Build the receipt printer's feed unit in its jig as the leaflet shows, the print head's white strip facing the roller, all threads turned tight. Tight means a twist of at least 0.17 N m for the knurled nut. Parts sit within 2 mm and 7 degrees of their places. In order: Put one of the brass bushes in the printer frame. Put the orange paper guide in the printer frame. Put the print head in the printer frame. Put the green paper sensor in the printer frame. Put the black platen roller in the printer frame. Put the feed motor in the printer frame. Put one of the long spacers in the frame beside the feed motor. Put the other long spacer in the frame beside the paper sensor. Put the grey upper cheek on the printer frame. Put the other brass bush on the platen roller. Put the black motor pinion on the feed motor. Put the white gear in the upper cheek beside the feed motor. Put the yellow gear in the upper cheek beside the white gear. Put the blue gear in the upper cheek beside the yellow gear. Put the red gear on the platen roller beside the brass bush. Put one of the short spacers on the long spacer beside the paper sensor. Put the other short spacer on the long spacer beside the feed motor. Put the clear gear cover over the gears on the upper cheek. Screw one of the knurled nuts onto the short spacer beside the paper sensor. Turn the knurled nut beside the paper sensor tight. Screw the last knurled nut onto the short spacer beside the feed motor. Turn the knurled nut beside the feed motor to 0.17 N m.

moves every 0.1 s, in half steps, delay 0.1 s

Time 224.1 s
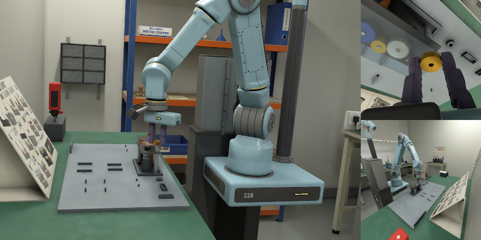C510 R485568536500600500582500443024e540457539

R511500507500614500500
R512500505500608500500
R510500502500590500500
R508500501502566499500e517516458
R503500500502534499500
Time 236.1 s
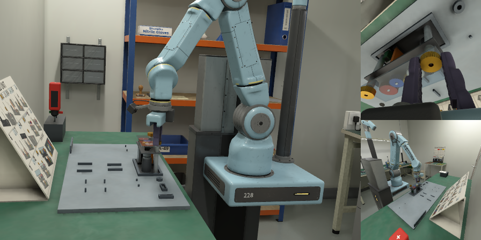C510 R488568537500600501474501403023e534454560

R511500494500602500500
R509500492500600500500
R508500491500602500500
R505500491500600500500e505500493
R504500489500602500500
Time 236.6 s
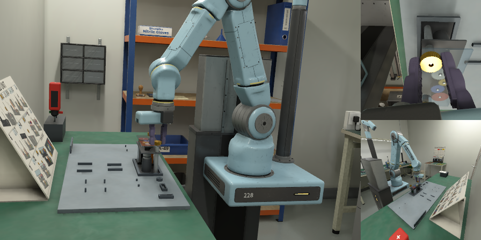C510 R490568535500600501406501465023e537454557

R501500489500602500500
R500500487500602500500
R498500488500606500500
R494500489500606500500
R492500491500606500500
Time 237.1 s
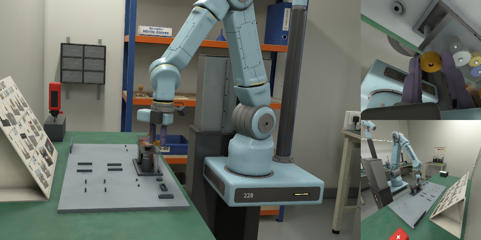C510 R490568532500600500418500558023e538454553

R491500492500606500500
R491500495500608500500
R489500496500610500500
R489500499502612499500
R488500502500616500500
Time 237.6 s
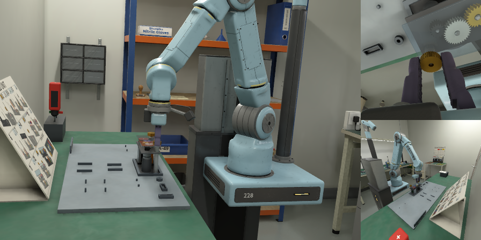C510 R487569531500600500506500600023e538455548

R490500503500616500500
R491500505500616500500e502504483
R494500508500618500500e502504483
R495500509500618500500e505504481
R498500510500616500500e508504478
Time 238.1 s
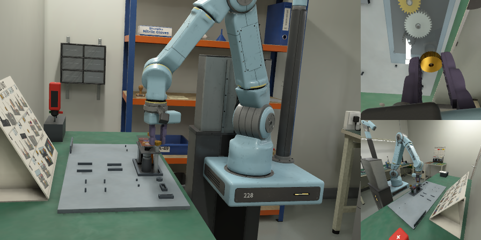C510 R485569533500600501591500541023e538456543

R499500511500616500500e509504477
R502500512500616500500e511504475
R506500511500614500500
R506500508500596500500
R505500506500572500500
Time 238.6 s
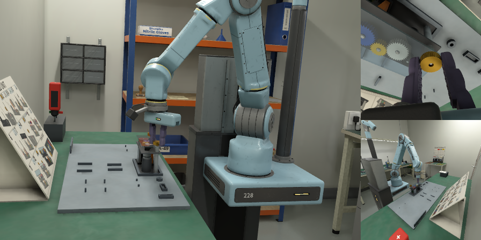C510 R485568536500600501581500441023e541458536

R504500502500540500500
hold
hold
hold
hold
R497500500500478500510
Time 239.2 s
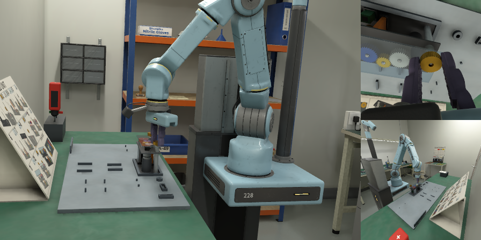C510 R486568536500600501563500423023e542458533

R496500498500452500506
R493500495500426500500
R492498491500410500500
R494498489500402500500
R498500488500402500500
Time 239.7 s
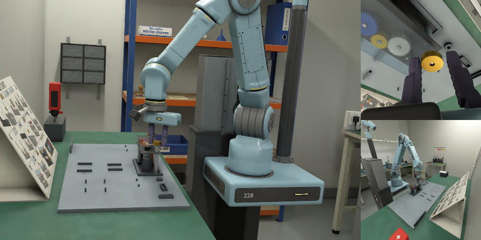C510 R484568535500600500596500471029e540457537

R500500487502402499500
R503500487502406499500
R504500492500420500500
R505500496500440500471
R504500499500468500500
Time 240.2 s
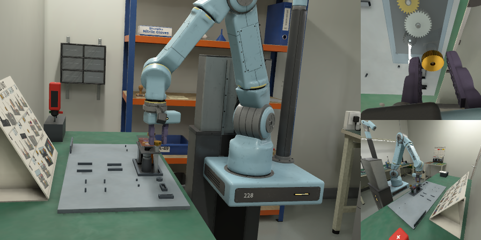C510 R485568532500600501586499552029e538456542

hold
R502500499
hold
hold
hold
R500500500500520500500
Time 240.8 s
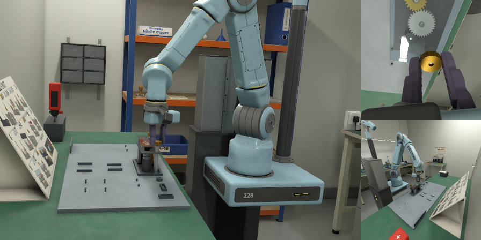C510 R485568532500600501581499559023e538456543

R498500504500542500500
R498500504500550500500
R498500504500550500500
R500500503500544500500e499500498
R500500503500538500500
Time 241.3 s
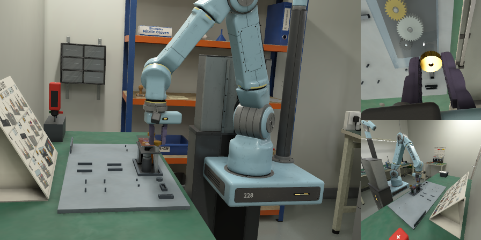C510 R485568533500600501597500526023e539457541

R500500503500536500500
R500500503500534500500
R500500503500526500500
R501500502500518500500
R501500502500514500500
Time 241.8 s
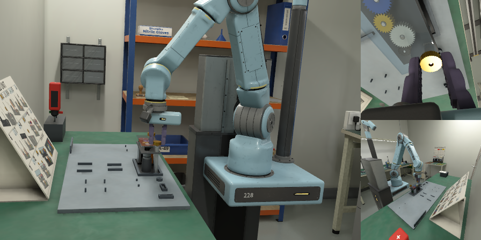C510 R485568534500600501600500498023e539457540

R501500502500512500500
R501500502500512500500
R501500502500514500500
R501500502500514500500
R501500502500512500500
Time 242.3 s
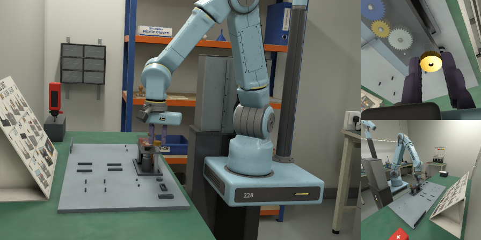C510 R485568534500600501599500487023e539457539

R501500502500512500500
R501500502500514500500
R501500502499514498500
R501500502499514498500
R500500500502512499500
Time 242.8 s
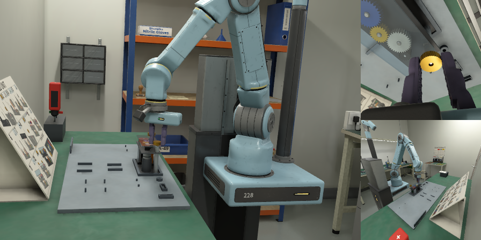C510 R485568535500600500597500476023e540457539

R500500500502512499500
R501500502500512500500
R500500500500496500500
hold
hold
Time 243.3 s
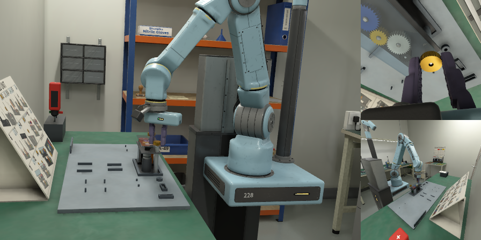C510 R485568535500600501596500473023e540457538

hold
hold
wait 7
R501500502500516500500
R501500502500530500500
R503500503500532500500
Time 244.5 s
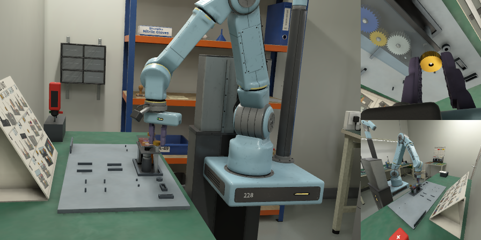C510 R485568535501600501594500466023e540457538

R501500502500526500500
R501500502500516500500
hold
hold
hold
R500500500500502500500
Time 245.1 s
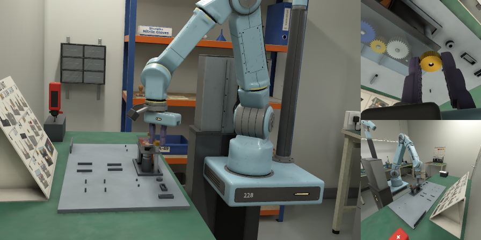C510 R485568535500600501588500453023e540457537

hold
hold
hold
R500500500500502500510
R500500500500502500505
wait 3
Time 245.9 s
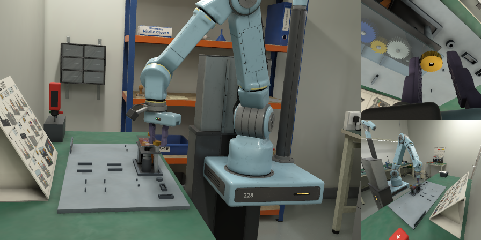C510 R485568535501600501588500452029e540457536

R502498499
R500494500
R500482500
R502470499
R503448487
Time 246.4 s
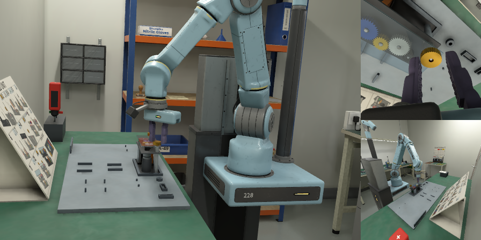C510 R485566535501600501588500452029e541457537

R504430473500500500511
R505422468
R506426469
R504440473
R504460476
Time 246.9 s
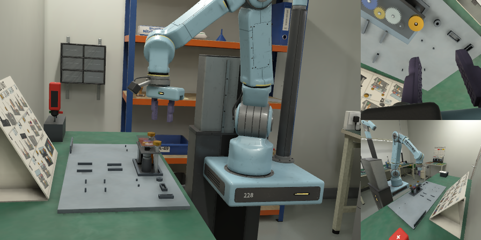C510 R486547529500600501588500452040e551452547

R500480484
R501494494
hold
hold
R500500500
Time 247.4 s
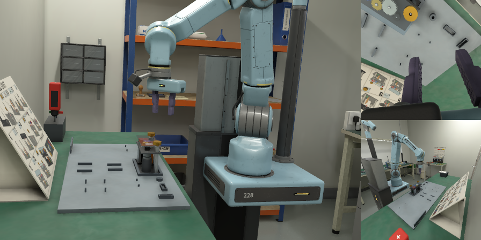C510 R486544526500600501588500452040e553452550

hold
hold
hold
hold
hold
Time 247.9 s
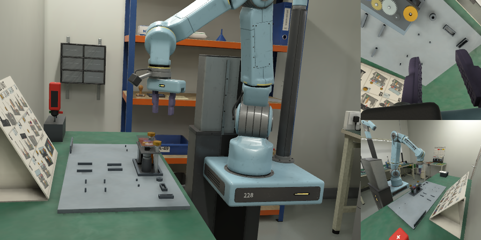C510 R486544526500600501588500452040e553452550

done
